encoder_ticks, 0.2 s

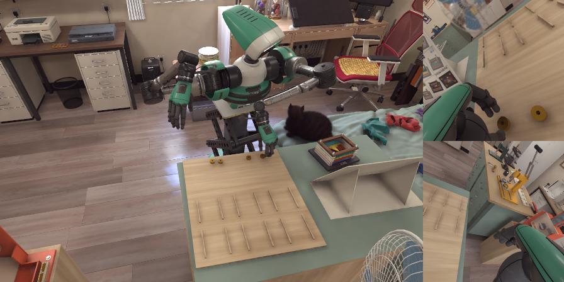R joints 131 102 -70 128 -100 115 -126, 327 -449 309, 0 0 -100, 76 -65 0, 96, tips 15 -12 123, 21 106 124, 4 106 125, -13 107 122, -28 104 102. L joints 117 6 -108 115 62 -82 115, 403 -95 45, 1 0 -100, -100 0 -1, 29, tips 15 -25 124, 24 -69 125, 6 -69 126, -10 -40 66, -21 -39 60. Torso joints 191. Base. Camera 1133 -711 925, -68 32 -66, 42 91 0
3541,3205,1248,3499,911,3358,615,96,15,-12,123,21,106,124,4,106,125,-13,107,122,-28,104,102,3377,2114,817,3359,2749,1112,3354,29,15,-25,124,24,-69,125,6,-69,126,-10,-40,66,-21,-39,60,191,0,0,2048

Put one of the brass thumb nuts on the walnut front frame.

3541,3205,1248,3499,911,3358,615,96,15,-12,123,21,106,124,4,106,125,-13,107,122,-28,104,102,3367,2106,809,3352,2739,1112,3365,29,15,-25,124,24,-69,125,6,-69,126,-10,-40,66,-21,-39,60,191,0,0,2048
